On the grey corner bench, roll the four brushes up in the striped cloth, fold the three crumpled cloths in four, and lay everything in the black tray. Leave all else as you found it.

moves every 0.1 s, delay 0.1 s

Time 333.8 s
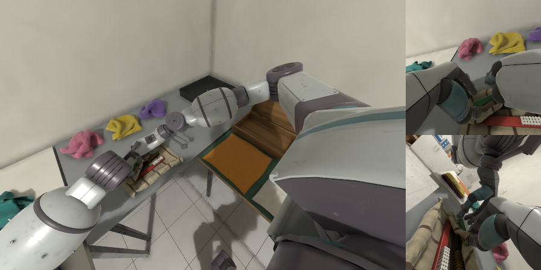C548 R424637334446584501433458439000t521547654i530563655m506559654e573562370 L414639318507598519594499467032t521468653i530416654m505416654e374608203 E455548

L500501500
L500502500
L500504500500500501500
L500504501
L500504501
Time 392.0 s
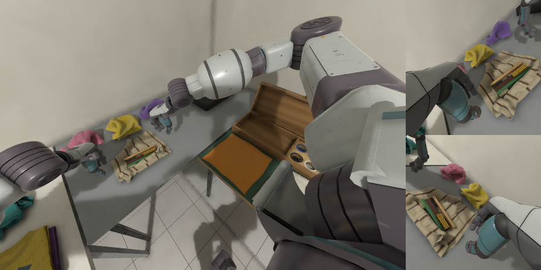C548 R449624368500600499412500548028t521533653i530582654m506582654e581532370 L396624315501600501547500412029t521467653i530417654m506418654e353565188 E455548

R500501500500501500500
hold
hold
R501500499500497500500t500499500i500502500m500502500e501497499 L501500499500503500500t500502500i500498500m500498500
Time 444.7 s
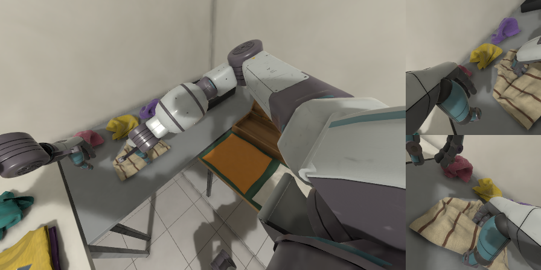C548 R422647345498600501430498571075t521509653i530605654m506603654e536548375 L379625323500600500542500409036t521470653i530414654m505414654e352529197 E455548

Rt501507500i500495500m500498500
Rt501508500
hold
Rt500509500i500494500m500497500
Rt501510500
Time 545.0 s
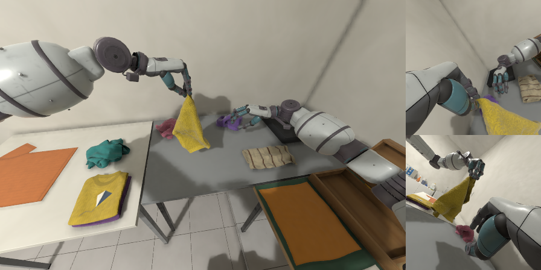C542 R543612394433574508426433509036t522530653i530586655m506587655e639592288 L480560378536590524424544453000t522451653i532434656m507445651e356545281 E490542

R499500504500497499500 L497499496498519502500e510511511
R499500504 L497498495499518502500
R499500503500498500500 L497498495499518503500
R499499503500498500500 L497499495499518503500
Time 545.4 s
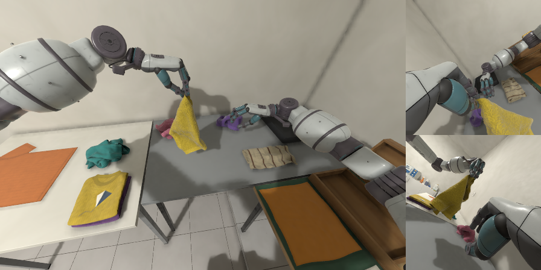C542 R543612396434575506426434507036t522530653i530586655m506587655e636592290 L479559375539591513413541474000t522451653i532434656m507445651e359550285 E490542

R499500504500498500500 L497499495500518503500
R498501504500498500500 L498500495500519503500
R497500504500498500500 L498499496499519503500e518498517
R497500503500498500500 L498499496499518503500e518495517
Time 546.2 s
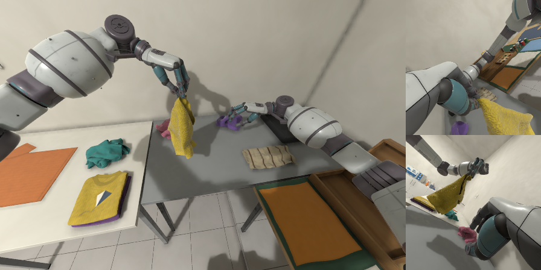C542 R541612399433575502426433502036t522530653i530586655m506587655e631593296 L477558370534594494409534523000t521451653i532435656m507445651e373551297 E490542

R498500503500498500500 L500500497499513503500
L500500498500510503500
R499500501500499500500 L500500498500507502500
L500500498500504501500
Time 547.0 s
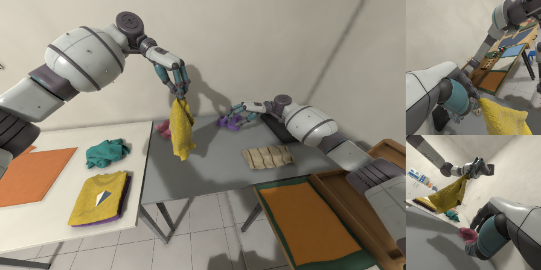C542 R540612400433574500426433500036t522530653i530586655m506587655e629593298 L476558368529595487414531540000t521451653i532435656m507445651e381550303 E490542

hold
hold
hold
hold
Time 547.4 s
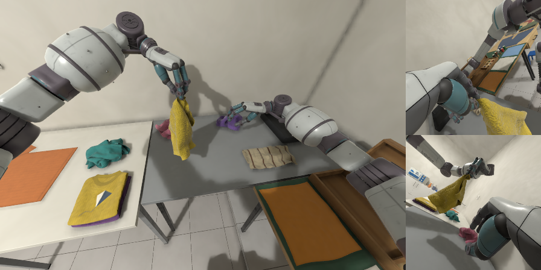C542 R540612400433574500426433500036t522530653i530586655m506587655e629593298 L476558368528595487414531540000t521451653i532435656m507445651e381550303 E490542

hold
hold
hold
hold
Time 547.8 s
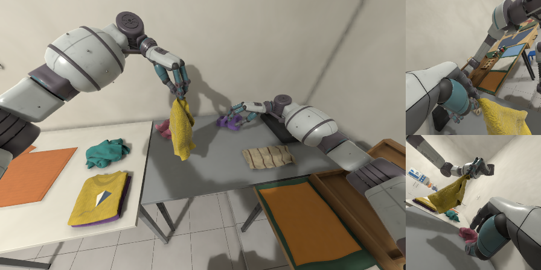C542 R540612400433574500426433500036t522530653i530586655m506587655e629593298 L476558368528595487414531540000t521451653i532435656m507445651e381550303 E490542

hold
hold
hold
hold
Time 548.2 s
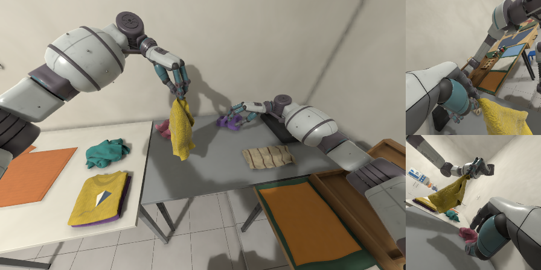C542 R540612400433574500426433500036t522530653i530586655m506587655e629593298 L476558368528595487414531540000t521451653i532435656m507445651e381550303 E490542

hold
hold
hold
R497501497497502499500t500499500i500501500
R493502495494505499500t500496500i500505500m500504500
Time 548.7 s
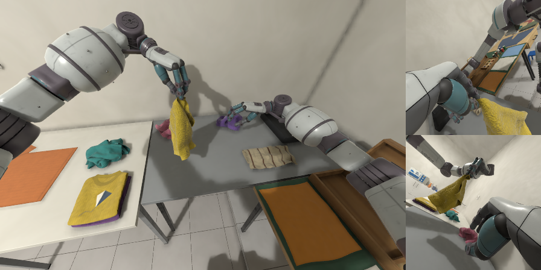C542 R540612400433574500426433500036t522530653i530586655m506587655e629593298 L476558368528595487414531540000t521451653i532435656m507445651e381550303 E490542

R489502492491507499500t500493500i500507500m500507500
R486503490489509498500e513495489
R484504489488510498500m500503500e514493489
R484503489488510498500
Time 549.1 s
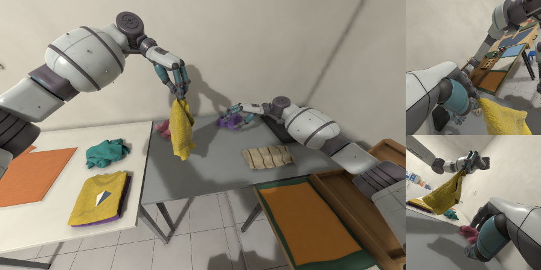C542 R536613396435576497425436516048t521524653i530593655m506593655e632593295 L476558368528595487414531540000t521451653i532435656m507445651e381550303 E490542

R484504489487510498500
R485504490487510498500
R485504490488510498500
R484504489488510498500
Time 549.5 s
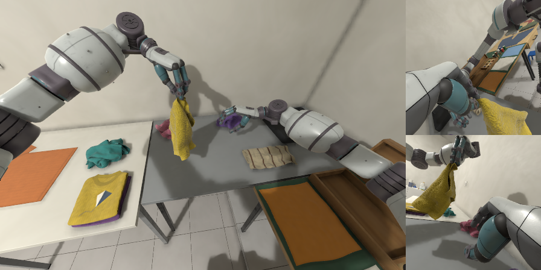C542 R529615392437577492427444538050t521523653i530593655m506593655e637590292 L476558369528595487414531540000t521451653i532435656m507445651e381550303 E490542

R484503489488511498500
R484503489488510498500
R485504489488510498500e508484500
R485504489488510498500e507483502
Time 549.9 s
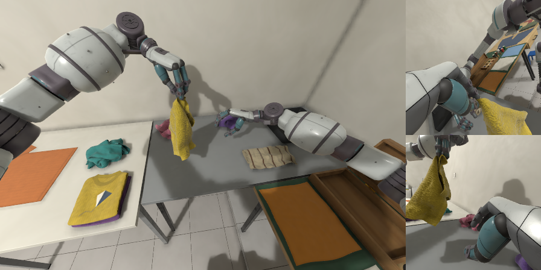C542 R522617387438577487432455558050t521523653i530593655m506593655e641585290 L476558369528595487414531540000t521451653i532435656m507445651e381550304 E490542

R485504490488510498500e506483502
R484504490487510498500
R484503489487510498500
R485504489488510498500
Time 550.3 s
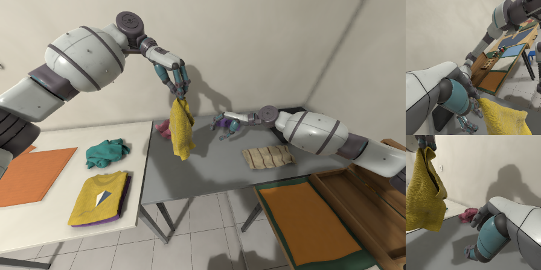C542 R516619382438576482441470575050t521523653i530593655m506593655e643578291 L476558368528595487414531540000t521451653i532435656m507445651e381549303 E490542

R485504490488510498500
R484504490487510498500
R484504489487510497500
R485504489487510497500
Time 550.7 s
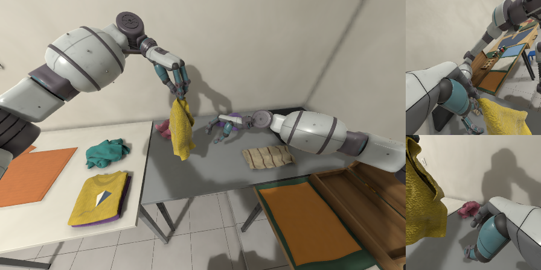C542 R509620377437574477452487587050t521523653i530593655m506593655e643572294 L476558368528595487414531540000t521451653i532435656m507445651e381550303 E490542

R485504489487510497500e495491509
R485504490488510498500e494494509
R486503491489509498500
R488504492490508498500
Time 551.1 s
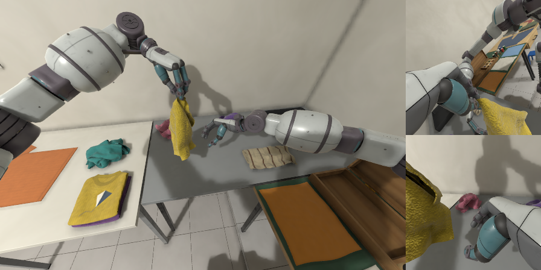C542 R503622373436572473465505594050t521523653i530593655m506593655e641569298 L476558369528595487414531540000t521451653i532435656m507445651e381550303 E490542

R491502494493506499500
R494502496495504499500
hold
R499500499
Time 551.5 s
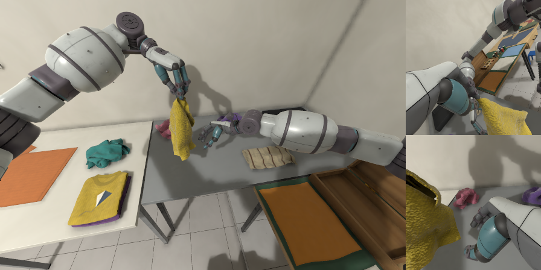C542 R499623370435570470474516595050t521523653i530593655m506593655e639570300 L476558369528595487414531540000t521451653i532435656m507445651e381550303 E490542

hold
hold
hold
R500503500498498500500
R499507500495496500500
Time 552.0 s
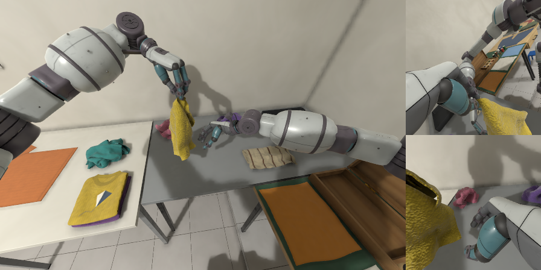C542 R498623370435570470474517595050t521523653i530593655m506593655e638570300 L476558369528595487414531540000t521451653i532435656m507445651e381550303 E490542

R498509501492493499500
R497510501490491499500
R495508501489490499500
R493507500489489499500
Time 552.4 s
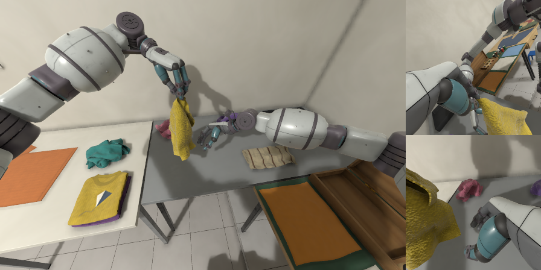C542 R498627369440565455465529589050t521523653i530593655m506593655e635571304 L476558369528595487414531540000t521451653i532435656m507445651e381550303 E490542

R492504501490489499500
R491503500490490500500e479505517
R490501499491492500500
R490499499494494499500
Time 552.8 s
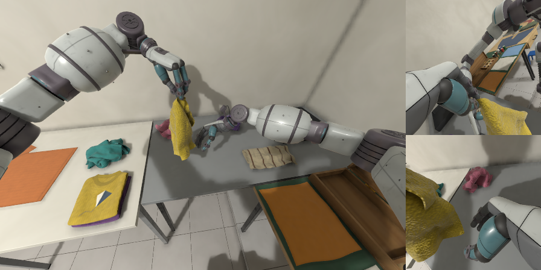C542 R494628368448557437452542577050t521523653i530593655m506593655e626574310 L476558368528595487414531540000t521451653i532435656m507445651e381549303 E490542

R488494499497497499500 L500499500
R486491497
R486490497500500500500
R486490497
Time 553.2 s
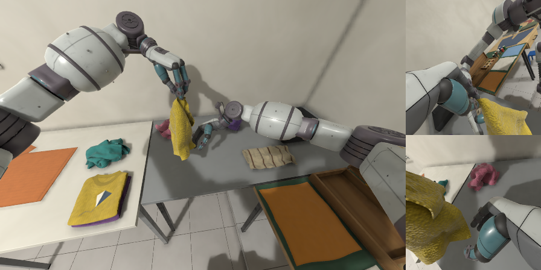C542 R489626367451555432449546573050t521523653i530593655m506593655e621574315 L476558369528595487414531540000t521451653i532435656m507445651e381549303 E490542

R489492498
R492494499
R496496499
hold
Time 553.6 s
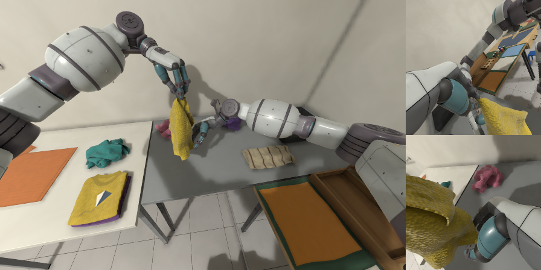C542 R485622366451555432449546573050t521523653i530593655m506593655e619574317 L476558369528595487414531540000t521451653i532435656m507445651e381549303 E490542

hold
hold
Rt500504500i500497500m500496500
Rt500506500i500495500m500495500
Ri500495500m500495500
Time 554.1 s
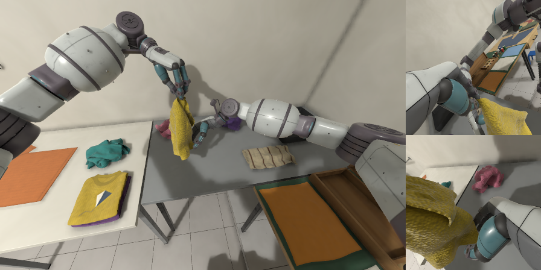C542 R485622366451555432449546573046t522525653i530592655m506591655e618573317 L476558369528595487414531540000t521451653i532435656m507445651e381550303 E490542

Rt500504500i500495500m500495500
Rt500503500i500495500m500495500
Rt500503500i500495500m500495500
Rt500504500i500495500m500495500
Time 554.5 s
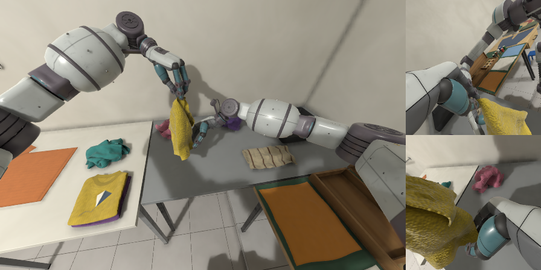C542 R485622366451555432449546573034t522530653i529585655m506585655e618573317 L476558369528595487414531540000t521451653i532435656m507445651e381549303 E490542

Rt500504500i500495500m500495500
Rt500504500i500495500m500494500
Rt500504500i500495500m500494500
Rt499504500i500495500m500494500
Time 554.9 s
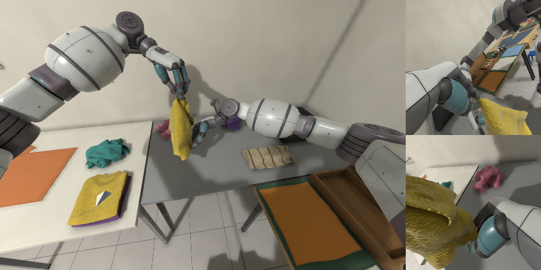C542 R485622366451555432449546573023t522534653i529578655m506578655e618573317 L476558369528595487414531540000t521451653i532435656m507445651e381550303 E490542

Rt499504500i500495500m500494500
Rt500505500i500495500m500494500
Rt500505500i500495500m500494500
Rt500505500i500494500m500494500
